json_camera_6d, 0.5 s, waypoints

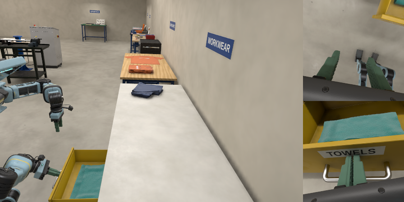R -524 416 1199, 80 45 40, 24 38 -89, 3. L -606 174 1384, -6 91 40, 8 41 -91, 54. Base. Camera 1614, 5 -92 -39
{"right": {"position": [-0.524, 0.416, 1.199], "rotation": [0.553, -0.808, -0.202, 0.236, 0.385, -0.892], "gripper": 0.003}, "left": {"position": [-0.606, 0.174, 1.384], "rotation": [0.995, 0.016, 0.100, 0.085, 0.405, -0.910], "gripper": 0.054}, "base": [0.000, 0.000, 0.000]}

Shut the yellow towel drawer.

{"right": {"position": [-0.336, 0.421, 1.214], "rotation": [0.559, -0.802, -0.211, 0.228, 0.393, -0.891], "gripper": 0.007}, "left": {"position": [-0.605, 0.174, 1.384], "rotation": [0.995, 0.018, 0.100, 0.085, 0.405, -0.910], "gripper": 0.054}, "base": [0.000, 0.000, 0.000]}
